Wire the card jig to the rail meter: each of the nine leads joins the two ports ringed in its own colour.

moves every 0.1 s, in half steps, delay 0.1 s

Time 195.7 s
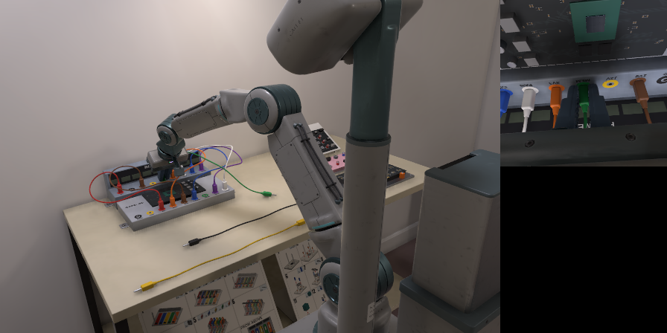C523 R427628542468581549417500444011e512555460

hold
R501498498498500499511
hold
hold
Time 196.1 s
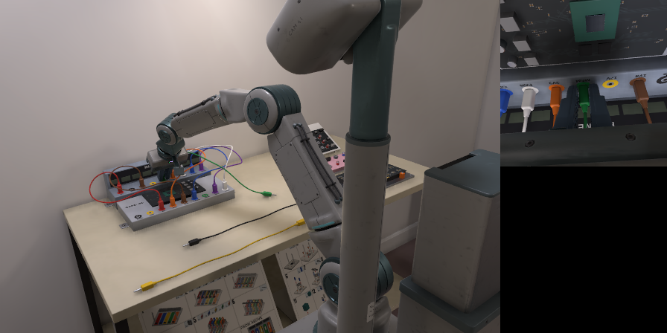C523 R427628542468582548417500444022e512556460

hold
R503496499
R508476491499496497500
R513454482496492491500
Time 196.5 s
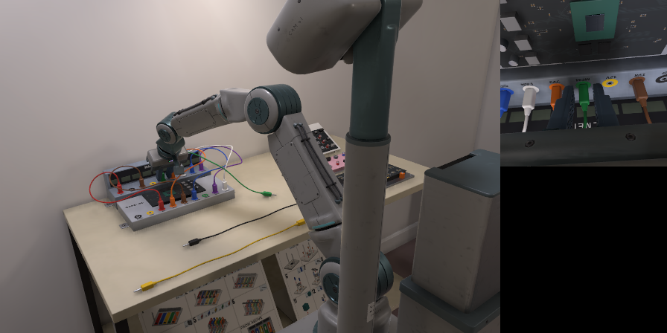C523 R428627541468582547417500444022e512555460

R512434479491486483500
R512424484487480479500
R517420487484476475500
R526420492485474473500
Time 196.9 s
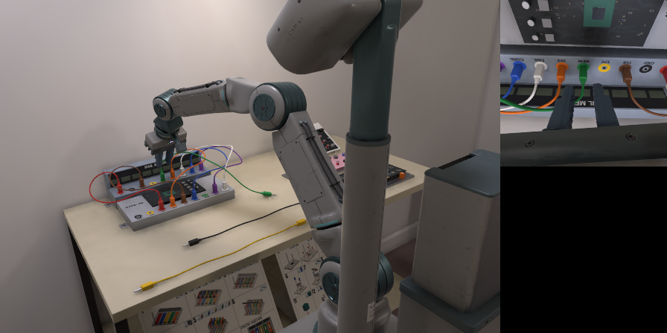C523 R431613537474589538425506435022e515554460

R542430492485474473500
R562444489485476473500
R576460488485476473500
R583476488485476473500
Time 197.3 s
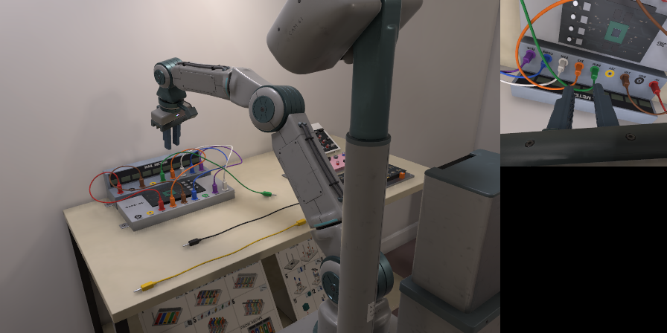C523 R441599535487596525440512421022e514556464

R590492487485476473500
R593500486486474471500
R592510488488474472500
R591516490488476472500
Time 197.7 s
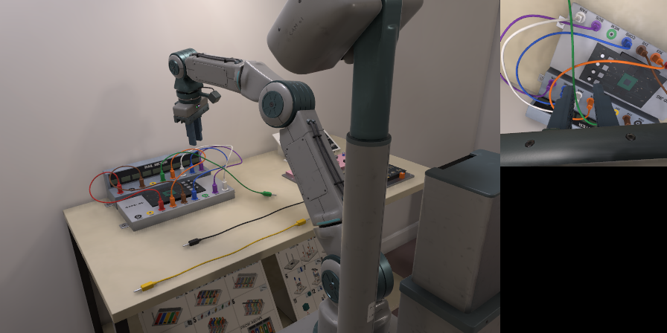C523 R460597533503599514459514410022e520554464

R589522489488476472500
R587530490489476471500
R582538489487476470500
R578544492489476471500
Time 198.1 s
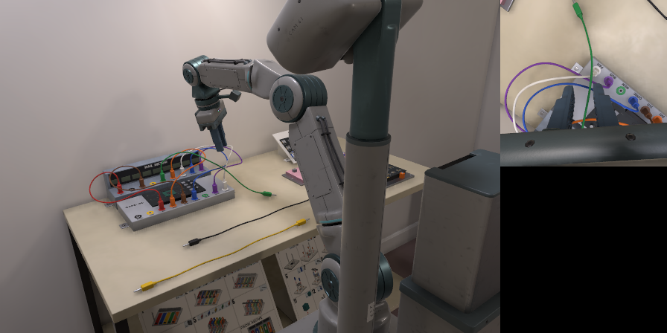C523 R479603531522597508479513403022e526551462

R576550493489476471500
R571554492489476471500
R568556493488476472500
R566556494490476473500
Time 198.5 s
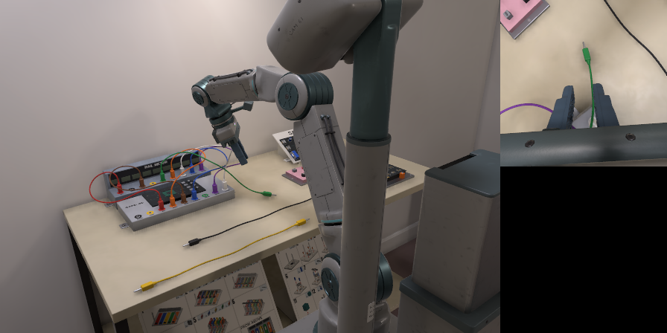C523 R495614529541591506499507400022e528549460

R551558495492478474500
R532556497492480477500e497510517
R516536500495488485500
R507512500499496495500
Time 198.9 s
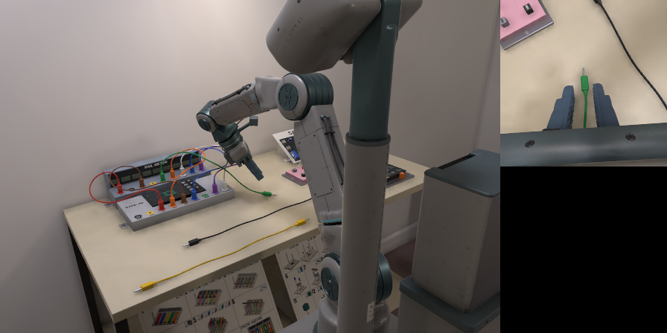C523 R505626528555583508515499401022e529550462

hold
R498500499
R502504501
R511524502
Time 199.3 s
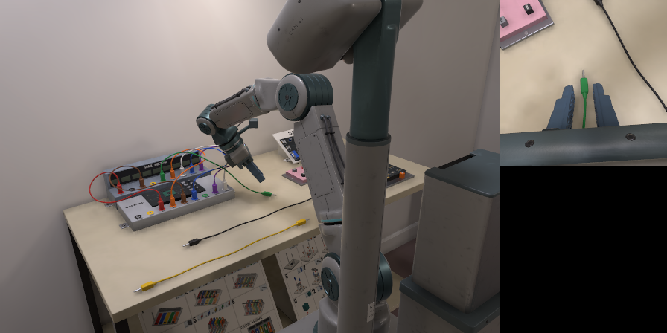C523 R505626528556582508516499401022e529550462

R519544504501500498500
R519550504
R515544502
R509532501
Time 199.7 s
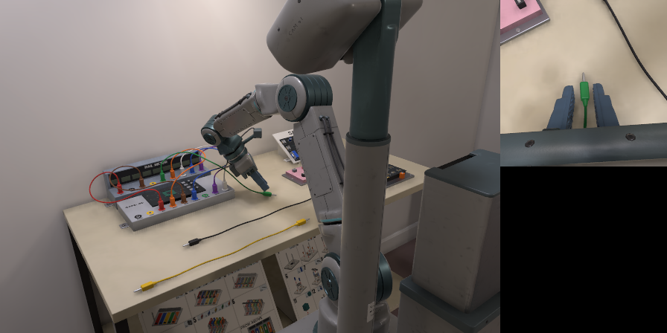C523 R508635529557582509516500401022e529551464

R504520500
R500510500
hold
R500500500
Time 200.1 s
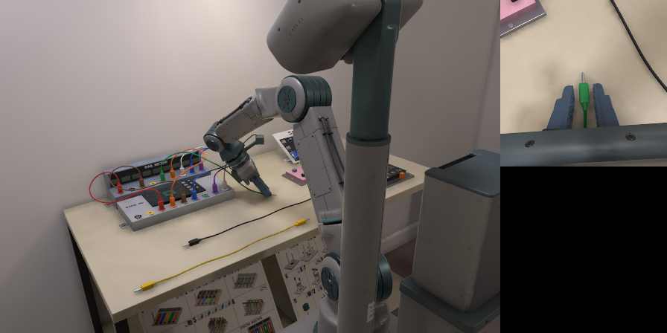C523 R509639529557582509516500401022e529552465

hold
R500498500500500500478
hold
hold
hold
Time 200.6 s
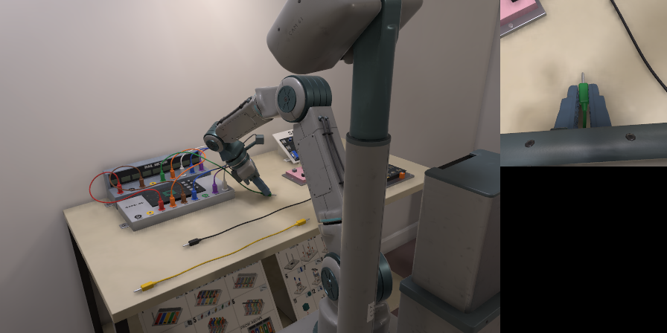C523 R509639529557582509516500401011e529552465

R500496500500502500500
R497480498499508509500
R493460496499516518500
R485450494498522524500
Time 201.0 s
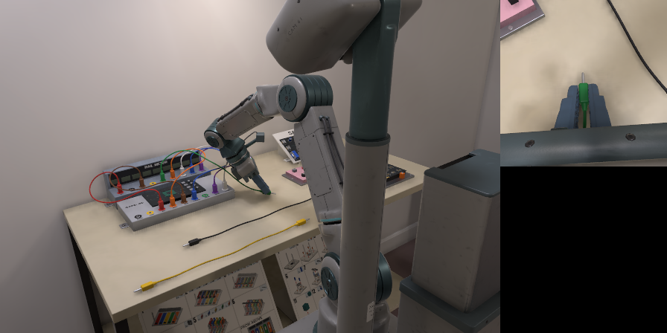C523 R509636529554584506512500401011e529552465

R477452492497524529500
R471456490499524530500
R467456490502524529500
R462458490503526527500
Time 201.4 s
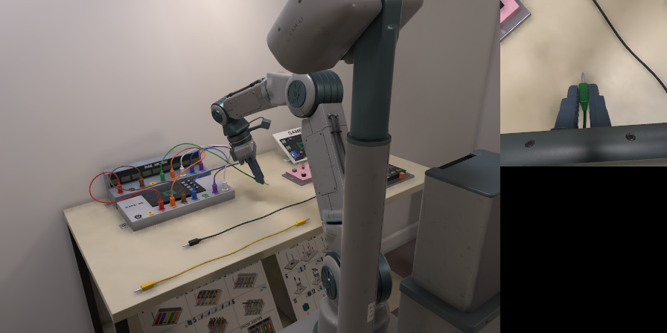C523 R504626527535593498494500400011e534549461

R460460489505526528500
R460460489505524528500
R459462488506524529500
R456464489507524527500
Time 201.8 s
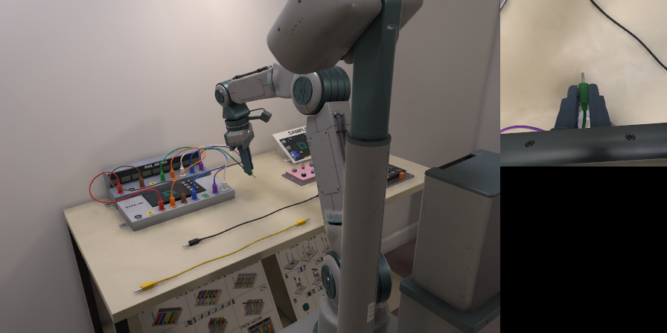C523 R495617524515599496476500403011e536546457

R454466488509526528500
R451470488510526527500
R450474487513524526500
R446480490513524526500
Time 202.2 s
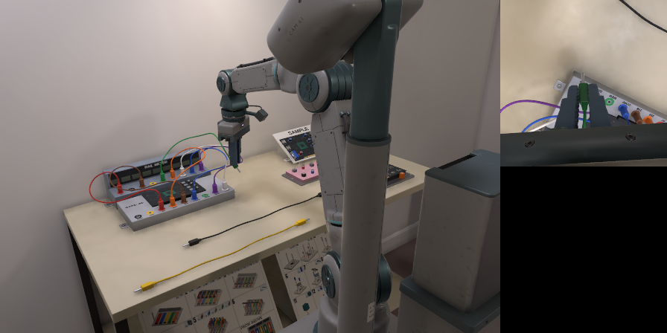C523 R485610522495600503458500409011e538543450

R445486487513524526500
R444494489516524525500
R445500487517526523500
R447504488518526522500
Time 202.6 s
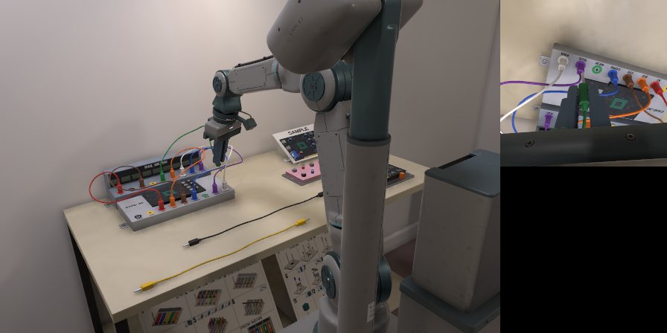C523 R473608519478596516443500418011e539540442

R450510490519524523500
R462524494520524521500
R478538501521524519500
R492546507521526519500
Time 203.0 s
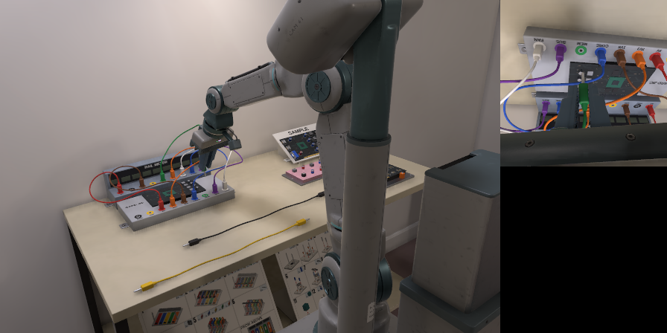C523 R464612517467588534428500430011e539538435

R499548506522524517500
R501544505520520514500
R500536504515514511500
R499522502506508506500
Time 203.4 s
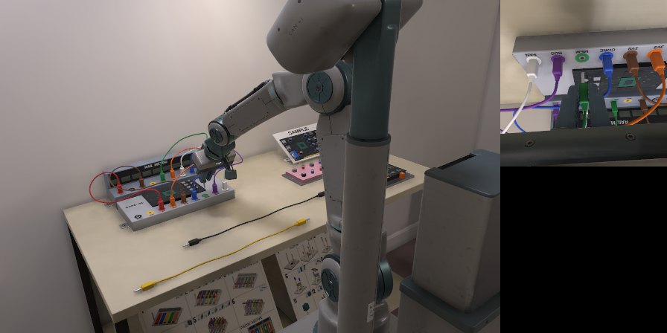C523 R463621519464578552418501442011e539538431

hold
hold
hold
hold
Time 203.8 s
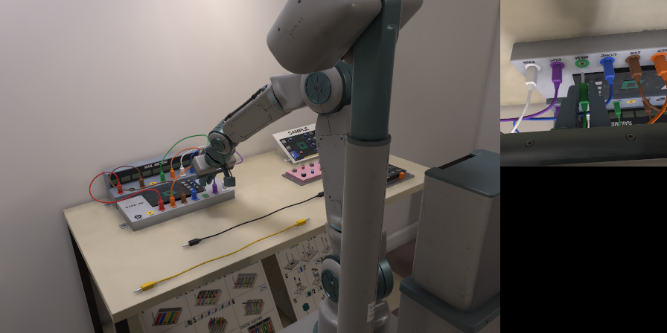C523 R463623519464577553417500444011e538538432

hold
R501508498
R501518498
R500520500
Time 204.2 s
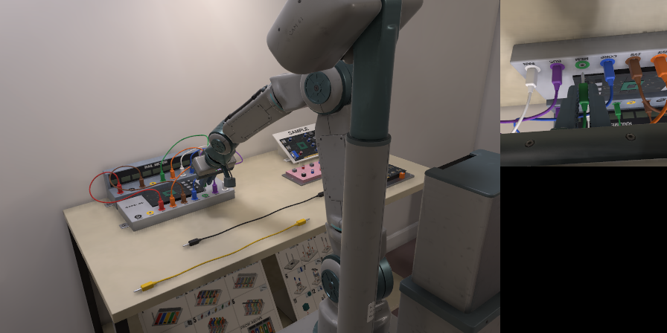C523 R463624519464577553417500444011e538538432

R500516500
R500514500
R500512500
hold
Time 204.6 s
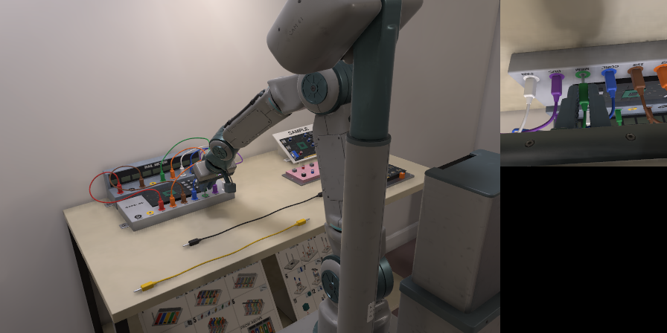C523 R463628519464577553417500444011e537538433

hold
hold
R500516500
R499528502
R497534505
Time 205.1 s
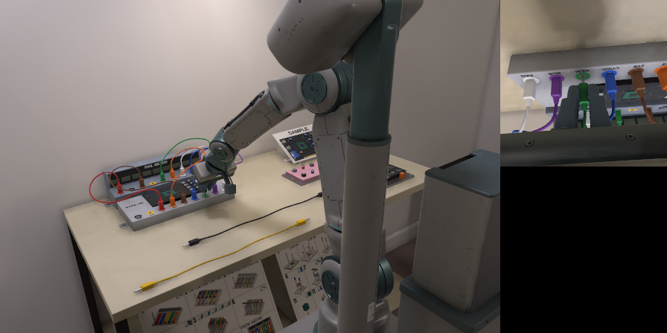C523 R463629519464576554417500444011e537538434

R496536507
R497530505
R499528502
R499520502
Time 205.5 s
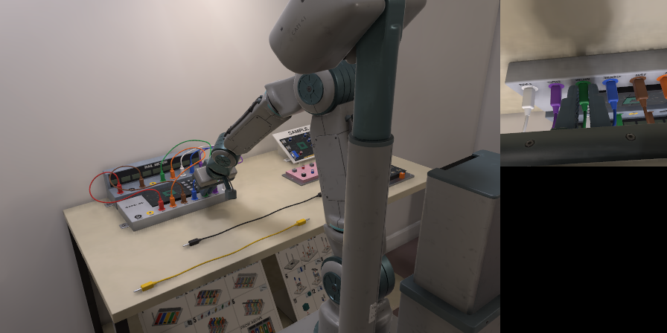C523 R463631519463575555417500444011e535539435

R500510500
R500504500
R501500498
R501498498
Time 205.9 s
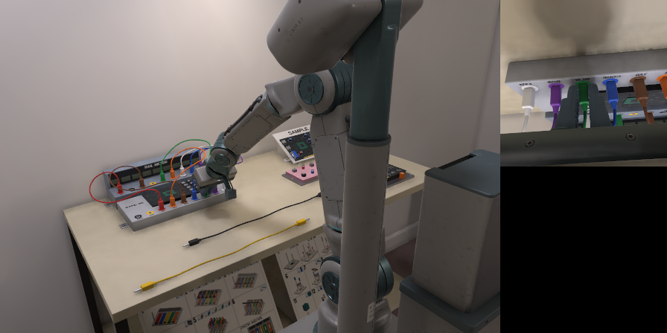C523 R463631519464576554417500444011e536539434

hold
hold
R501498498500500500511
hold
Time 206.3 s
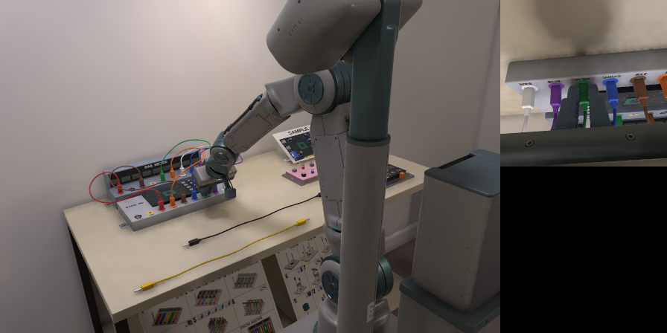C523 R463631519464576554417500444011e536539435

hold
hold
R503498499
R508482491496504500500
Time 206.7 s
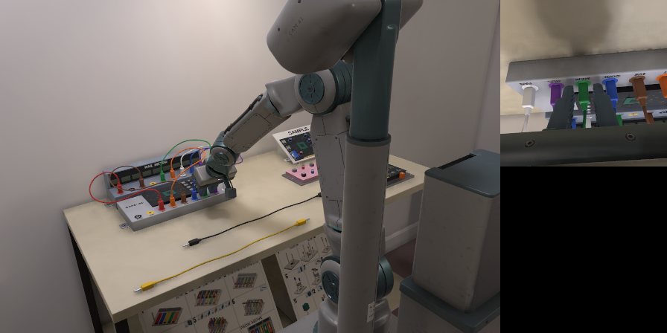C523 R463631518464576554417500444022e536539434

R512464479491508499500
R513460466483514502500
R511468456473518503500
R507480448468520503500
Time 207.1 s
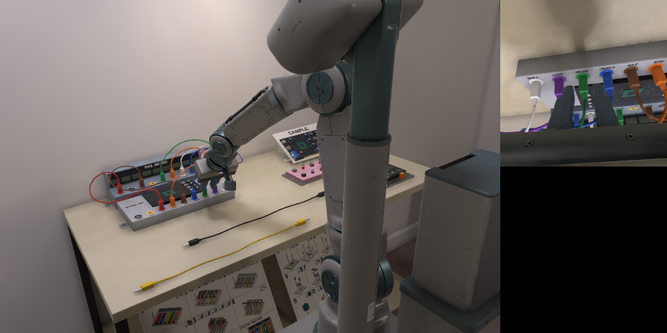C523 R465625514467580550414496449022e539537429

R502488441468522503500
R498494439468522503500
R498494439468522503500
R500494440468522503500
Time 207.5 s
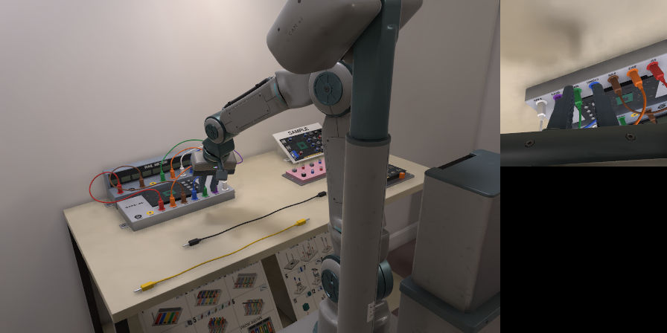C523 R466622502472589536407484466022e541537425

R500492440470520504500
R500492440470520504500
R498492439469522505500
R495494440469522505500
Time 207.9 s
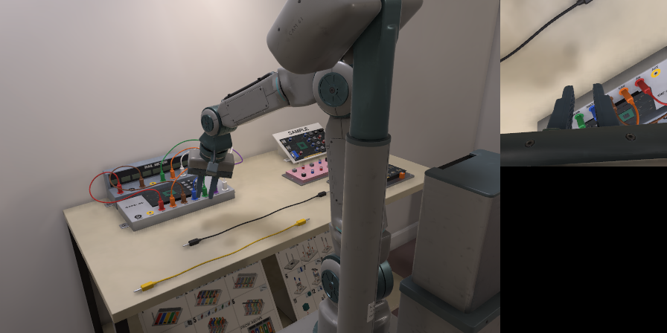C523 R466620489474595519404476486022e543536422

R495494440467520504500
R494494441467520504500
R493496440469522505500
R491498439471522506500
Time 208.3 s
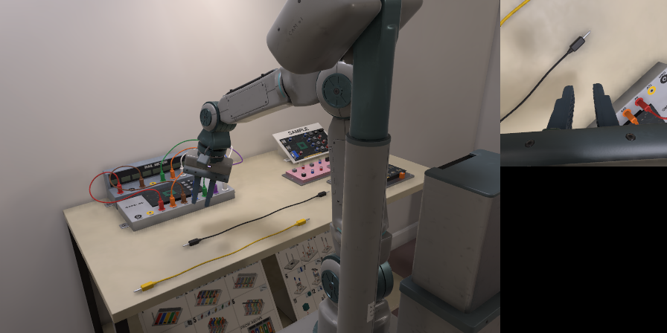C523 R465619476472596501404472507022e544536419

R488498440469520505500
R484498443469520505500
R483500442470520508500
R483502442470522508500
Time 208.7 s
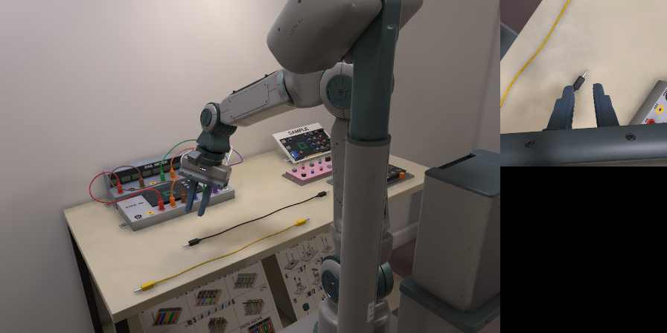C523 R463618464467593485408472529022e545536417

R479504444470522508500
R475506447470520508500
R475508447470520508500
R473508450470522508500
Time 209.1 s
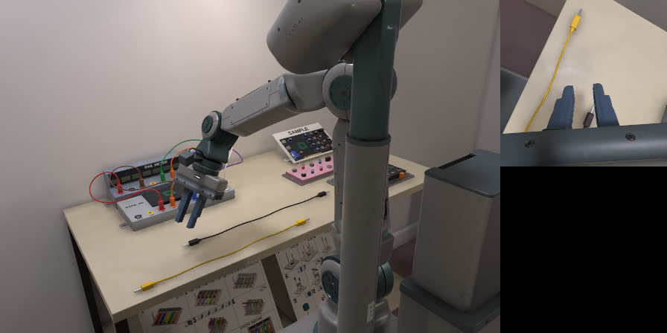C523 R458619451458586471416476548022e545536416

R471510451470522508500
R471510451470522508500
R471510451472522509500
R471510451471522511500
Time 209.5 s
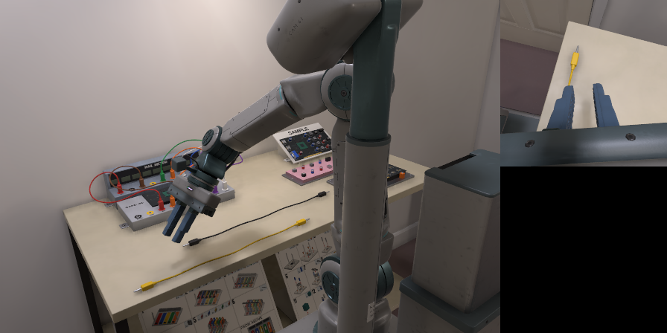C523 R452622440448576461427484566022e545536417

R470514455471520511500
R476524465472520509500
R485534478473520507500
R493524492483514506500
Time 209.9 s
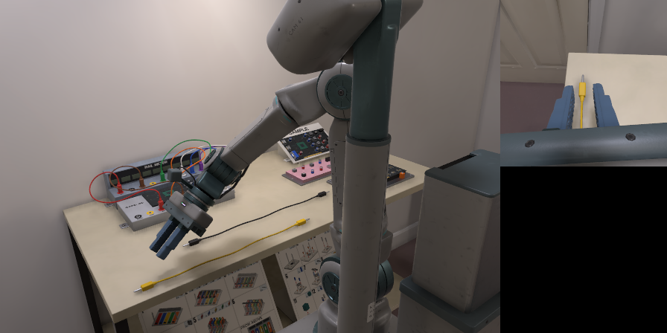C523 R446625431437563455439495579022e543536419

R498510499
hold
R500500500
R498502499
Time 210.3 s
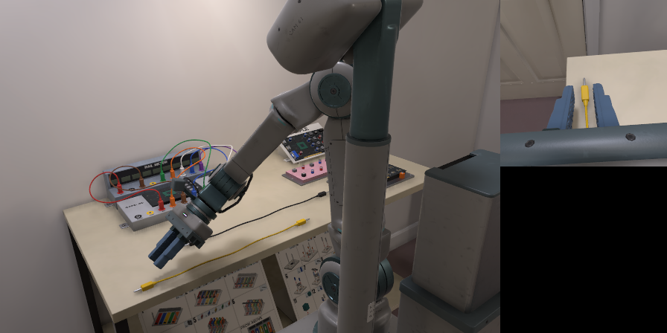C523 R445628430432557454444500583022e541536422

R489520491
R478538485
R477544484500502500500
R484540488
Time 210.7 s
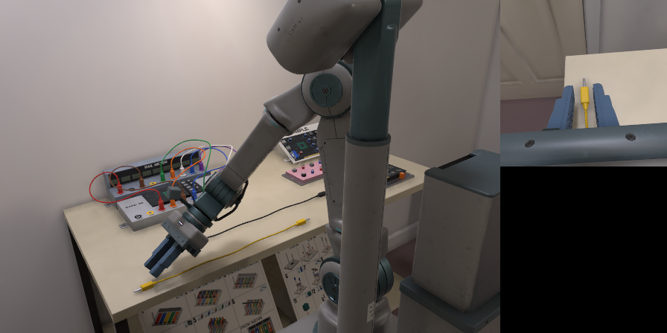C523 R442634427432557454444500583022e538537425

R492530493e480506535
R497520498e488506525
R500508500
hold
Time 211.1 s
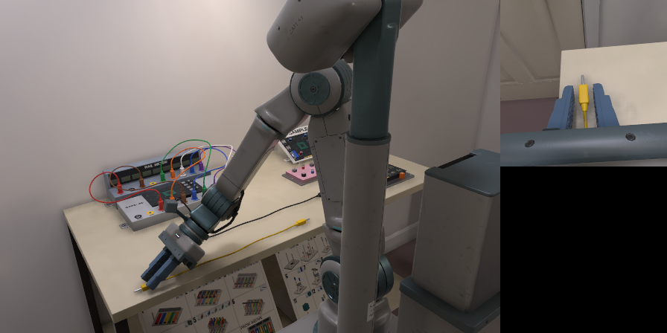C523 R441639426432557454444499583022e533538432

hold
hold
R500500500500500500478
hold
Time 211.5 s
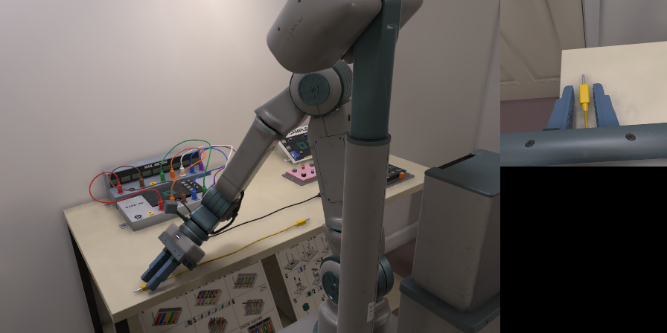C523 R441639426432557455444499583020e533538432

hold
hold
R499496502
R500476504505494499500
R499454509514488496500
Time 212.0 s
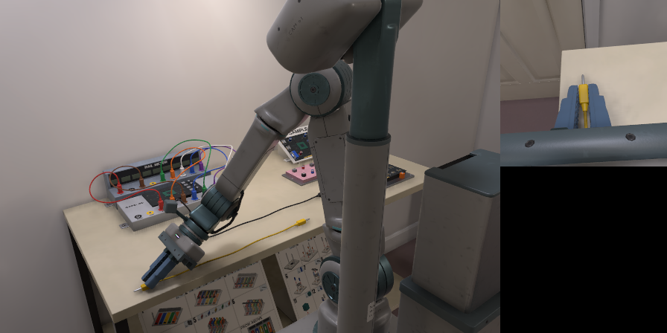C523 R440639426432557454444499583011e533538432

R497440526520482493500
R494438547526478492500
R492440562528478491500
R492442567528478491500
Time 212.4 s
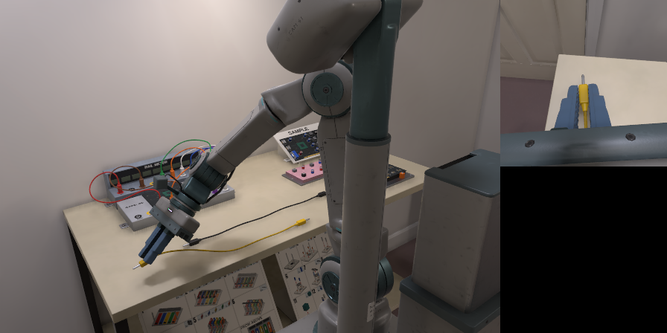C523 R440626434441568456433489573011e538537425

R489446567528476491500
R490446570528476491500
R490446570530476492500
R490446570530476492500
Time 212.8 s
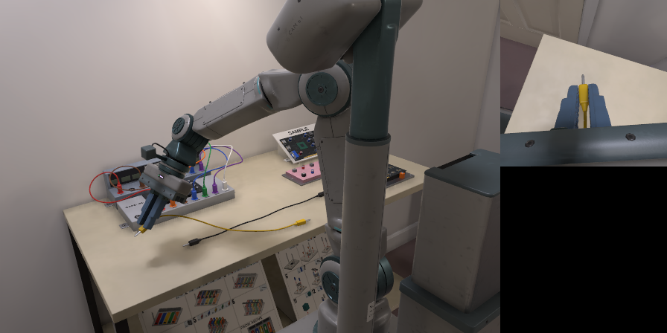C523 R437614448453580463421480557011e537537428

R489450572530478492500
R488454576530478492500
R487460580530476492500
R486466584529476494500
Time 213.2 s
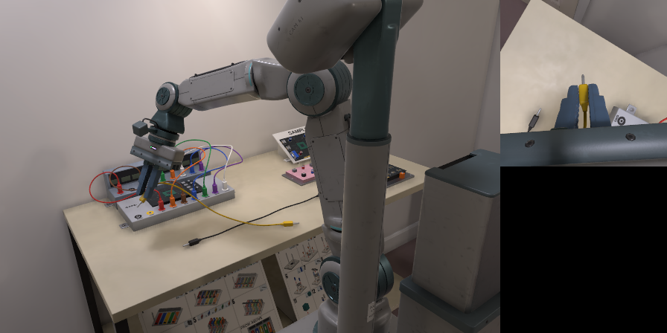C523 R435603464464590475411475538011e532539434

R485474586531478495500
R484480588531478495500
R482486591531476495500
R483492594531476495500
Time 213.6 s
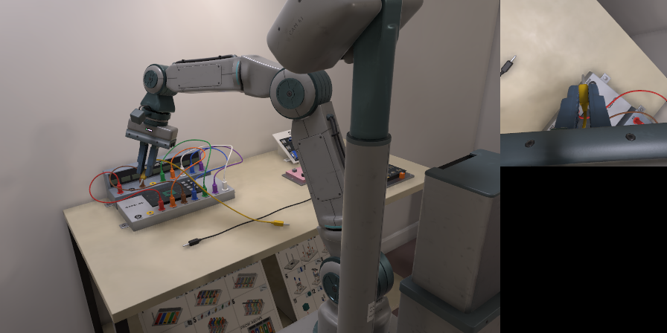C523 R431598483471595490405473516011e525543443

R483496594531478495500
R481498593531478495500
R481500593530478496500
R483502594532476497500
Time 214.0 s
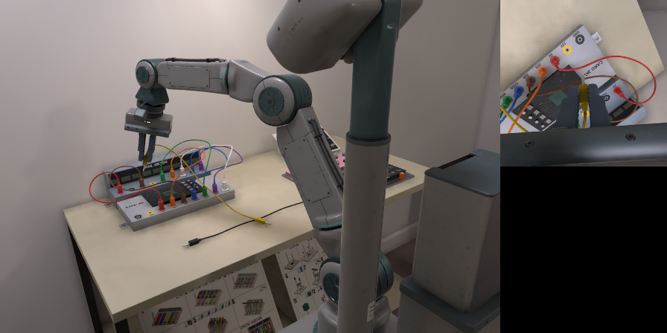C523 R427597503476597507403476494011e517549451

R483502594532476497500
R481504593530478496500
R481512593532478497500
R482524589532478497500
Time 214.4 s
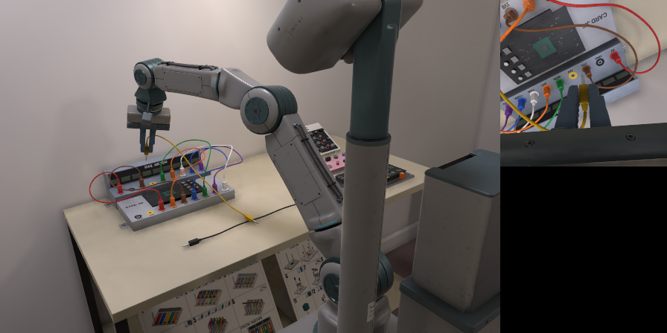C523 R423598523475594524406482472011e510555459

R487544566532476497500
R490564542532476497500
R495574520529478498500e518484492
R499574509526482499500e518484489
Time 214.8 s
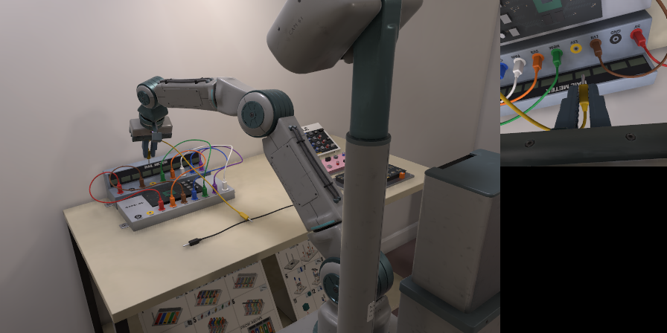C523 R421608536472587540412493453011e508558462

R502562501519486499500
R499544497512490500500
R500522500
hold
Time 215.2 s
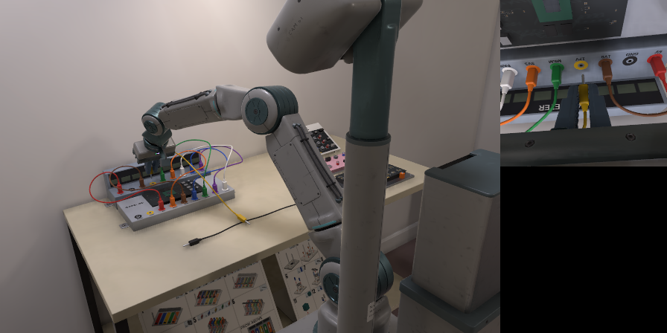C523 R420620537468582548417500445011e510556460

R501500498500500500500
hold
R500502500
R502508501
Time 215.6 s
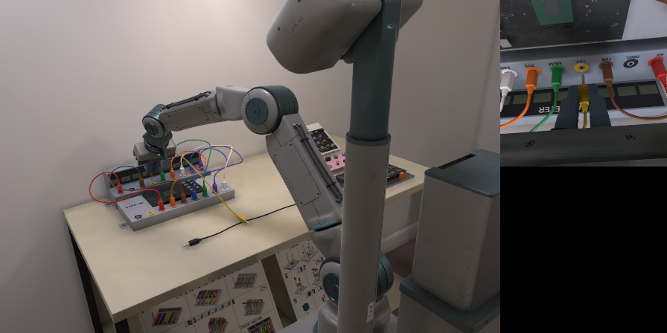C523 R420620537468582548417500444011e510556460

R502514501
R502516501
R500516500
R500514500
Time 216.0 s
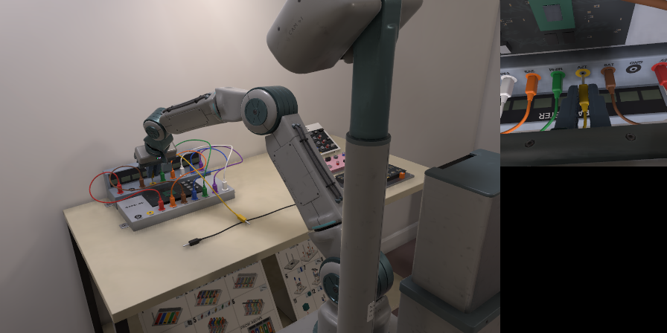C523 R421623537468582548417500445011e510556460

R500512500
hold
hold
hold
R500518500
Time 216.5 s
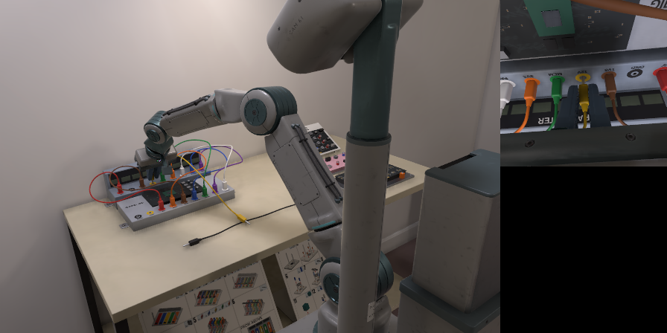C523 R421625537468581548417500444011e510556460

R499530502
R498540503
R496540507
R497540505
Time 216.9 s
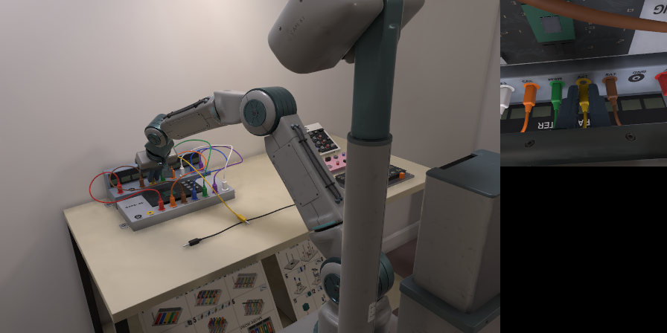C523 R421627537467581549417500444011e509556460

R499530502
R500522500
R500512500
R500506500
